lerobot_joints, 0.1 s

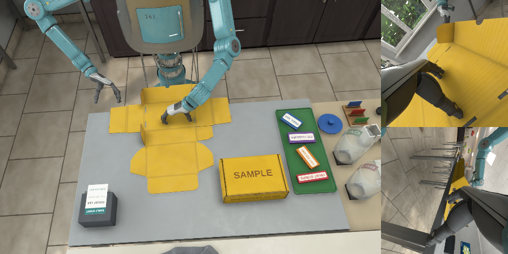R joints 2 78 -56 115 73 19 -84, 355 -294 785, 77 -2 -64, 11 99 11, 96, tips 15 -12 123, 21 106 124, 4 107 125. L joints 48 12 -42 69 66 -75 -63, 504 41 796, 3 -1 -100, 5 100 -1, 96, tips 16 12 123, 21 -106 124, 4 -96 125. Torso joints 305. Base. Camera 1277 121 1950, -54 -2 -84, 5 100 -5
{"right_j1.pos": 2.5, "right_j2.pos": 78.3, "right_j3.pos": -56.1, "right_j4.pos": 115.2, "right_j5.pos": 73.5, "right_j6.pos": 19.1, "right_j7.pos": -84.1, "right_grip.pos": 100, "right_thumb_x.pos": 15.0, "right_thumb_y.pos": -12.3, "right_thumb_z.pos": 122.8, "right_index_x.pos": 20.9, "right_index_y.pos": 106.1, "right_index_z.pos": 124.1, "right_middle_x.pos": 4.2, "right_middle_y.pos": 106.5, "right_middle_z.pos": 125.2, "left_j1.pos": 48.0, "left_j2.pos": 12.0, "left_j3.pos": -42.3, "left_j4.pos": 68.7, "left_j5.pos": 66.4, "left_j6.pos": -75.0, "left_j7.pos": -63.5, "left_grip.pos": 100, "left_thumb_x.pos": 15.5, "left_thumb_y.pos": 12.3, "left_thumb_z.pos": 122.9, "left_index_x.pos": 21.0, "left_index_y.pos": -105.9, "left_index_z.pos": 123.8, "left_middle_x.pos": 4.3, "left_middle_y.pos": -95.7, "left_middle_z.pos": 124.9, "t1.pos": 305.0, "forward.pos": 0.0, "left.pos": 0.0, "turn_left.pos": 0.0}

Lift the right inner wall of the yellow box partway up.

{"right_j1.pos": 2.7, "right_j2.pos": 78.3, "right_j3.pos": -56.0, "right_j4.pos": 115.2, "right_j5.pos": 73.3, "right_j6.pos": 18.9, "right_j7.pos": -83.7, "right_grip.pos": 100, "right_thumb_x.pos": 15.8, "right_thumb_y.pos": -12.0, "right_thumb_z.pos": 123.0, "right_index_x.pos": 21.0, "right_index_y.pos": 106.2, "right_index_z.pos": 124.2, "right_middle_x.pos": 4.2, "right_middle_y.pos": 106.7, "right_middle_z.pos": 125.2, "left_j1.pos": 48.2, "left_j2.pos": 11.2, "left_j3.pos": -44.3, "left_j4.pos": 66.0, "left_j5.pos": 64.2, "left_j6.pos": -75.5, "left_j7.pos": -63.0, "left_grip.pos": 100, "left_thumb_x.pos": 15.6, "left_thumb_y.pos": 12.1, "left_thumb_z.pos": 123.0, "left_index_x.pos": 20.9, "left_index_y.pos": -106.8, "left_index_z.pos": 123.9, "left_middle_x.pos": 7.2, "left_middle_y.pos": -101.7, "left_middle_z.pos": 127.9, "t1.pos": 304.0, "forward.pos": 0.0, "left.pos": -0.1, "turn_left.pos": 0.0}
